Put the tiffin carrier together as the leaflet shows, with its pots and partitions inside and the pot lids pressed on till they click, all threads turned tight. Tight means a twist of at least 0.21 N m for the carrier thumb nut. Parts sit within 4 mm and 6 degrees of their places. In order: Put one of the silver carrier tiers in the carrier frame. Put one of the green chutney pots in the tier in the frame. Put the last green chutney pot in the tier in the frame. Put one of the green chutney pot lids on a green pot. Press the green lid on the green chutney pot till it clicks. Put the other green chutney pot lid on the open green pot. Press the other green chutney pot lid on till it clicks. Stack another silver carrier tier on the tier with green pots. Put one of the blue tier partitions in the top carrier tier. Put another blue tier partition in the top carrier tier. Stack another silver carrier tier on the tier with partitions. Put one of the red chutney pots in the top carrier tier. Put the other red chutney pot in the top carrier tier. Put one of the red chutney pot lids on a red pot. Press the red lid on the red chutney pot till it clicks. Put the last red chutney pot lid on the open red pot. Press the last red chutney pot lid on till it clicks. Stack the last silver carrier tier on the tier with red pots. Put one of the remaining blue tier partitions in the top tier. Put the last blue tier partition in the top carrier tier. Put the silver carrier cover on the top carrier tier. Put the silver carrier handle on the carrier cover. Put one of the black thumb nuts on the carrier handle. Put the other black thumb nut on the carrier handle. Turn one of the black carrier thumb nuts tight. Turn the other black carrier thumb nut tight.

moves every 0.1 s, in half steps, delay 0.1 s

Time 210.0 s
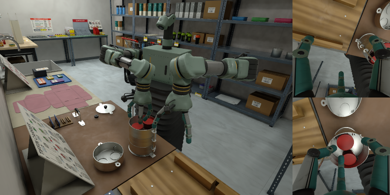C526 R495612425498600495505505600054t500479647i554532647m482510647e449550482 L532596387500600500400500508142t500582646i571459647m429459646e596543415

R482532511
R493540507
R499546504
R499546504
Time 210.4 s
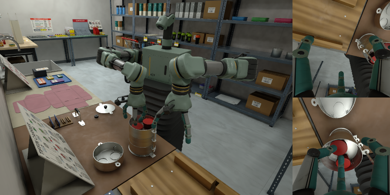C526 R491618427500600500505500600054t500478647i554532647m482510647e448554482 L531597387500600500400500508142t500582646i571459647m429459646e596543415

R499532504
hold
Rt500500501m499499502
R499520504t500500502m499499503
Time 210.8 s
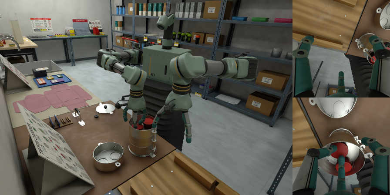C526 R491620427500600498505502600054t500479646i554532647m482511645e447555482 L532596388500600500400500508142t500582646i571459647m429459646e596543415

Rm499498503
Rt500500502m499497503
R499508506m498497503 L482506501
R499484504 L451522499500504500500
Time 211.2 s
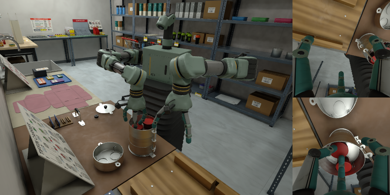C526 R491620427501600498505502600053t500479647i554532647m483511647e447555482 L532596387500600500400500508142t500582646i571459647m429459646e596543415

R497452508 L417540497500508500500
R490414508502496500500t500501498m498501498 L393552497500512500500
R477388524500494500500t500500498 L380556501500512500500
R459388546500492500500m501502498e465432536 L377558504500512500500
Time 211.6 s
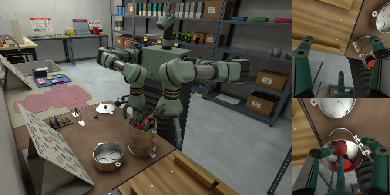C526 R490613427500600500504500600053t500480647i554532647m482509648e447548484 L519603386500600500401500512142t500582646i571459647m429459646e582546412

R439410566500492500500e438450550 L375560504500512500500
R421438579500490500500 L376562502498512502500
R410464585500490500500 L373562504498512502500
R405480591502490500500 L374564510498514502500
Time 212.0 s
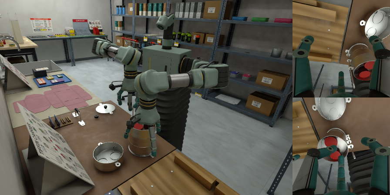C526 R481599437500600499499501600054t500479646i554532647m482511647e435540494 L499613386500600500402500519142t500582646i571459647m429459646e562552412

R404488593502492500500 L378564523500514502500
R404492593502492500500 L385564538500512500500
R409494589500492500500 L391562556498512502500
R416494585500492500500 L398560571498512502500
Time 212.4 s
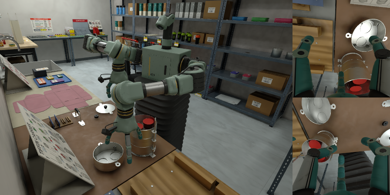C526 R465597451500600500494500600054t500479646i554532647m482511647e420539509 L479624389500600501403500526142t500582646i571459647m429459646e542560416

R435494566500494500500 L407556579498512502500
R462496542502496500500 L420550581500512500500
L439538566
R499498504 L466522543500506502500
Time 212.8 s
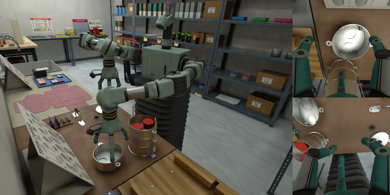C526 R455596461500600499491501600054t500479646i554532647m482511647e413539518 L463634402501600500405501533142t500582646i571459647m429459646e530565422

L489508518500502502500
hold
hold
hold
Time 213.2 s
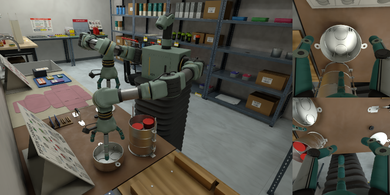C526 R454596461500600500490500600054t500479646i554532647m482511647e414539518 L460636405500600500406500534142t500582646i571459647m429459646e528566423

hold
hold
R504498501 L504496501
L506496501
hold
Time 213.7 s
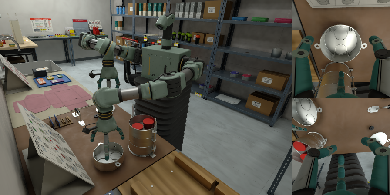C526 R455596461500600500490500600054t500479646i554532647m482511647e414539518 L460636405500600500406500534142t500582646i571459647m429459646e528566422

R504498501
hold
hold
Rt500504500i494496500m504498500 L502526502
Ri491494500 L504554503
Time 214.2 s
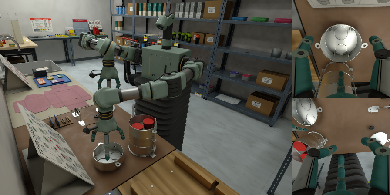C526 R455596461500600500490500600054t500479646i554532647m482511647e414539518 L460636405500600500406500534142t500582646i571459647m429459646e529566422

Ri491494500 L504572503500498500500
Ri490494500 L504564501
Ri490494500 L502540500
Ri490494500 L504520503
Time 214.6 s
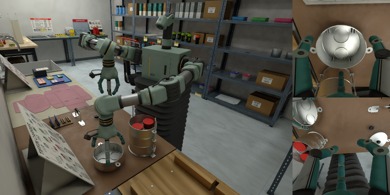C526 R455597461500600500490500600040t500483646i543525647m486509647e414539518 L460646405500600500406500533142t500582646i571459647m429459646e528573423

Ri490494500
Ri490494500 L504498503
Ri489494500
Ri489494500
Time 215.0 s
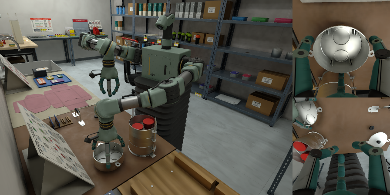C526 R455596461500600500490500600031t500483646i532518647m486509647e414539518 L460648405500600500406500533142t500582646i571459647m429459646e528574423

Ri489494500
Ri489493500
Rt500502500i498499499m502498499
Rt500501500i497498499m500499500 Lt500490500i493504500m508505500
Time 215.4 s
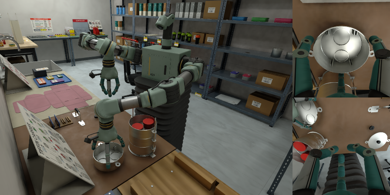C526 R455597461500600500490500600021t500483646i519511647m486509647e414539518 L460648405500600500406500533142t500582646i571459647m429459646e528574423

Ri496498499m502498499 Lt500487500i490506500m511506500
Rt500505497i489494496m508496496 Lt500488500i490505500m510506500
Rt500499500i496498500m499501500 Lt500498502i497502502m503502502
Lt500493504i488507505m512508505
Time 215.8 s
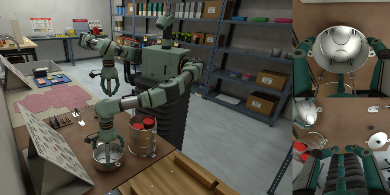C526 R455597461500600500490500600011t500486645i513508645m490506645e414539518 L460648405500600500406500533136t500575645i566462646m434461645e528574423

Ri502501502 Lt500486505i479513506m521513506
L504486503t500483504i477514505m523514505
L504466503i478513504
L502434502i478512504e500472500
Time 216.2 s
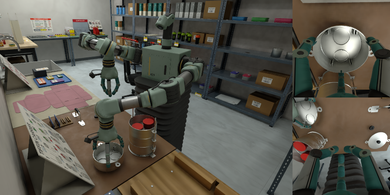C526 R455597461500600500490500600017t500483646i514508646m486508646e414539518 L460647405500600500406500533134t500576648i565463648m435463647e528573423

L502400502
L501374504
L503360505
L504356503
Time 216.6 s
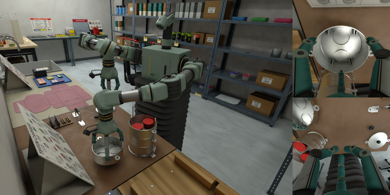C526 R455597461500600500490500600017t500483646i514508646m486508646e414539518 L460632405500600500406500533135t500576648i565463648m435463648e529563422

L505356505
L513360508
L525362519
L547376533
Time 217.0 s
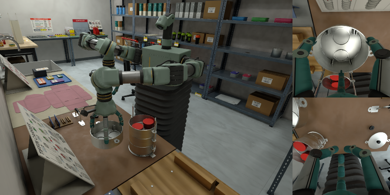C526 R455597461500600500490500600017t500483646i514508646m486508646e414539518 L461609405500600500406500533135t500576648i565463648m435463647e531548424

L568392549
L590416563
L605440572500498500500
L612460577
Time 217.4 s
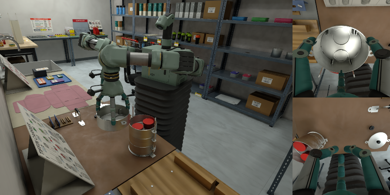C526 R455597461500600500490500600017t500483646i514508646m486508646e414539518 L471593413500600500406500533135t500576648i565463648m435463647e545538420

L616472580
L615476582e595496478
L615478584
L613486583
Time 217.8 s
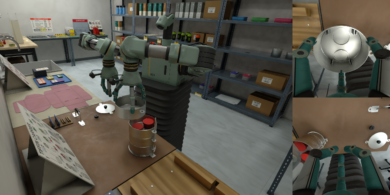C526 R455597461500600500490500600017t500483646i514508646m486508646e414539518 L490588425499600499405499532135t500576648i565463648m435463647e562536416

L613500581t500484503i478513504m523512504
L601526573
L578556555502498498500
L548562537
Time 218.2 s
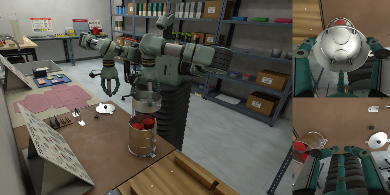C526 R455596461500600500490500600017t500483646i514508646m486508646e414539518 L507589438499600499405499532134t500576648i565463648m435463648e574538414

L523544518
hold
hold
hold
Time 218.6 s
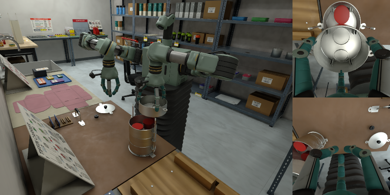C526 R455597460500600500490500600017t500483646i514508646m486508646e414539518 L512596440500600500405500532135t500576648i565463648m435463648e576542413

hold
L482498487
L463500469
L449502456
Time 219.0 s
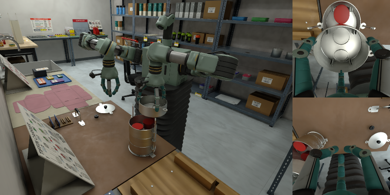C526 R455596461500600500490500600017t500483646i514508646m486508646e414539518 L511596440500600500405500532135t500576648i565463648m435463648e575542413

L447504456500498500500
L456506464
L464510473500498500500
L478514484
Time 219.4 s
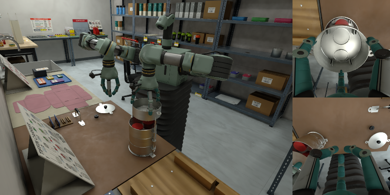C526 R455597460500600500490500600017t500483646i514508646m486508646e414539518 L502598432500600501405500531134t500576648i565463648m435463648e569543413

L491518494
L498520500
L502520502
hold
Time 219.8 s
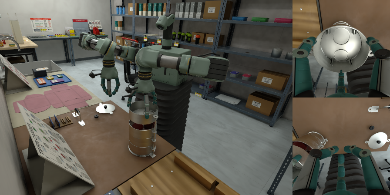C526 R455596461500600500490500600017t500483646i514508646m486508646e414539518 L500601431500600501405500530134t500576648i566463648m435463648e568545413

L502506502
hold
hold
hold
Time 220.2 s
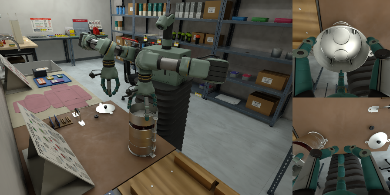C526 R455597461500600500490500600017t500483646i514508646m486508646e414539518 L500603431500600501405500531134t500576648i566463648m435463648e568546412

L499512504
L499524504
L499532504
L500526502
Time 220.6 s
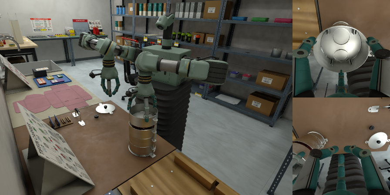C526 R455597461500600500490500600017t500483646i514508646m486508646e414539518 L500606431500600501405500530134t500576648i566463648m435463648e568548412

L502516502
hold
hold
hold
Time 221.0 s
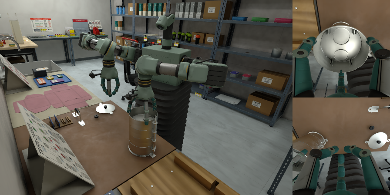C526 R455597461500600500490500600017t500483646i514508646m486508646e414539518 L500608431500600501405500531135t500576648i566463648m435463648e568549412

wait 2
R470512507500510502500 Lt500488502i483510504m516509503
R439528511502520502500 L500496502t500496501i494503502m505503502
R404546515504532503500 Lt500501500i501500500m499500500
R387554518504536503500 L499490504t500502500i502499500m498499500
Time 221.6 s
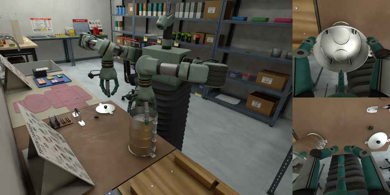C526 R450599461499600501496499600017t500483646i514508646m486508646e411541521 L500608431500600501405500530136t500576647i566462648m435462648e568549412

R379556519503540505500 L500466502500502500500t500503500i502499500m498499500
R376556521503540507500 L501438494
R378556521503540507500 L507422463500508500500
R378556521503540507500 L513426425500514500500t500501500m499499500
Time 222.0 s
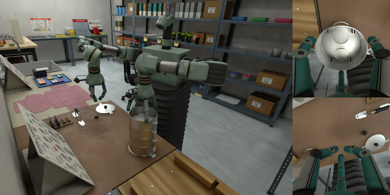C526 R430609464498600503518497598017t500483646i514508646m486508646e405547529 L500603430500600501405500531142t500580647i569461647m432461647e569545413

R378558521503540507500 L520448386500518500500i501499500
R379558519503540507500 L524472364500520500500m499499500
R379558519503540507500 L524494354498518500500i501499499
R379558519503540507500 L524504354498520502500m499499499
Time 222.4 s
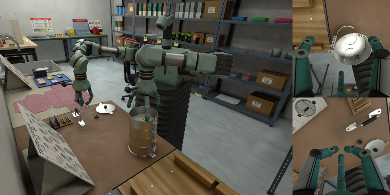C526 R410618467496600506540496592017t500483646i514508646m486508646e402553534 L503595412500600501408500540142t500581647i570460647m431460647e573540414

R379556519501540508500 L523508362498518502500
R378556521501540508500 L522506378498516502500
R378556521501540508500 L517504418498512500500
R380556521501540508500 L509500459
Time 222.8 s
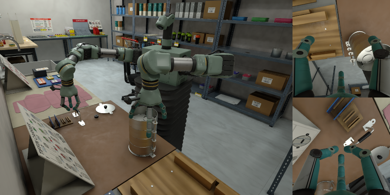C526 R390628470494599508560497580017t500483646i514508646m486508646e401559535 L506596390500600501413499549142t500581647i570460646m430459646e573541414

R389552519501536508500
R401546517501532508500
R433530512501522506500
hold
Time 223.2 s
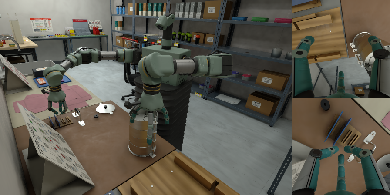C526 R371637473492599510575499566017t500483646i514508646m486508646e402565532 L506596387500600500414500551142t500581647i570460646m430459646e572541414

hold
hold
hold
hold
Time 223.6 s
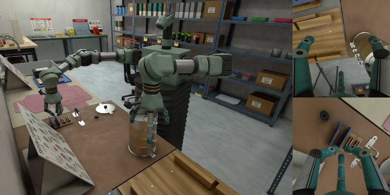C526 R368638473491599511577500564017t500483646i514508646m486508646e402566531 L506596387500600500414500551142t500581647i570460646m430459646e572541414

hold
R502514502
R504534503500502500500
R503550505
